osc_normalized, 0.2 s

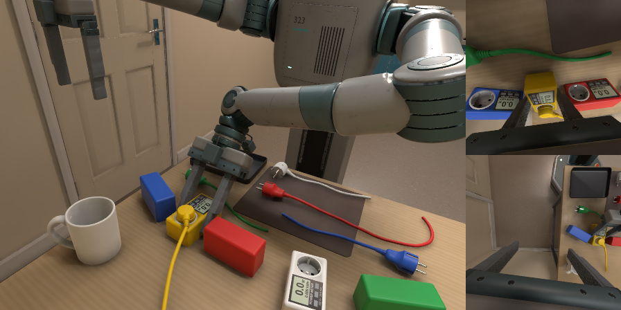R 662 -290 250, 0 0 -100, 0 100 0, 128. L 631 -3 23, 62 2 -78, -4 100 0, 60. Camera 956 313 434, -72 -50 -49, -59 80 5

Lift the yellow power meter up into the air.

[0.000, 0.000, 0.000, 0.000, 0.000, 0.000, -1.00, -0.007, -0.001, 0.055, 0.000, 0.000, 0.000, 0.22]
